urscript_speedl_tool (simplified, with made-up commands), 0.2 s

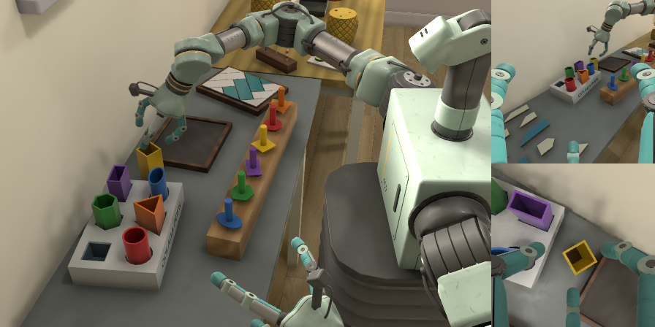R -242 779 1063, -49 87 -3, 19 14 97, 76, tips 0 -46 146, 40 23 146, -40 23 147. L 11 641 500, -59 14 79, 72 -35 60, 142, tips 0 82 147, 71 -41 147, -71 -41 147. Base. Camera 943, -1 64 77, 100 2 0

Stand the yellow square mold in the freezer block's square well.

right: speedl(in_tool([-0.024, 0.034, 0.011, -0.03, 0.09, 0.07]), a=5)
right: rq_move(118)
right: set_thumb([0.000, 0.000, 0.000])
right: set_index([0.000, 0.000, 0.000])
right: set_middle([0.000, 0.000, 0.000])
left: speedl(in_tool([0.000, -0.002, -0.001, 0.00, 0.00, 0.00]), a=5)
left: rq_move(0)
left: set_thumb([0.000, 0.000, 0.000])
left: set_index([0.000, 0.000, 0.000])
left: set_middle([0.000, 0.000, 0.000])
set_base([0.000, 0.000, 0.00])
